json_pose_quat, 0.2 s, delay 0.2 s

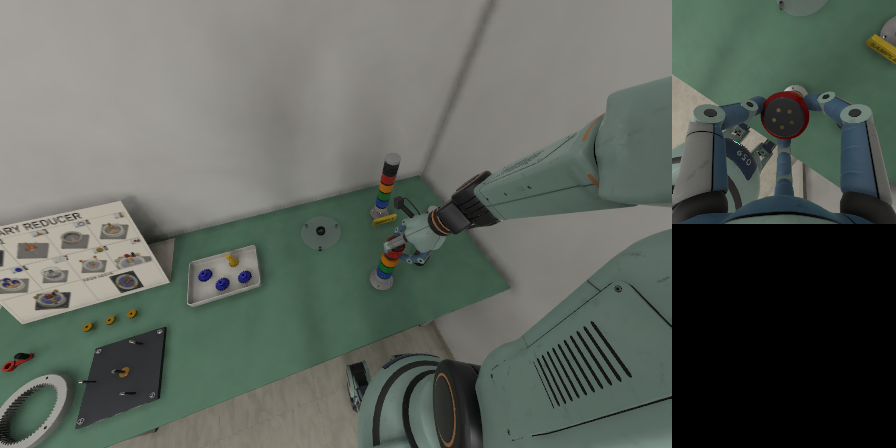R 313 -9 227, 19 36 -91, 22 -92 -31, 45, tips 0 -30 145, 29 16 146, -24 14 145. Base. Camera 44 198 748, 58 -10 -81, -17 -99 0
{"arm": {"position": [0.313, -0.009, 0.227], "rotation": [0.172, -0.974, -0.091, -0.115], "gripper": 0.045, "thumb": [0.000, -0.030, 0.145], "index": [0.029, 0.016, 0.146], "middle": [-0.024, 0.014, 0.145]}, "base": [0.000, 0.000, 0.000]}

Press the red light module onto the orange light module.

{"arm": {"position": [0.312, -0.009, 0.207], "rotation": [0.171, -0.974, -0.092, -0.120], "gripper": 0.030, "thumb": [0.001, -0.009, 0.136], "index": [-0.002, -0.004, 0.128], "middle": [0.001, 0.004, 0.133]}}
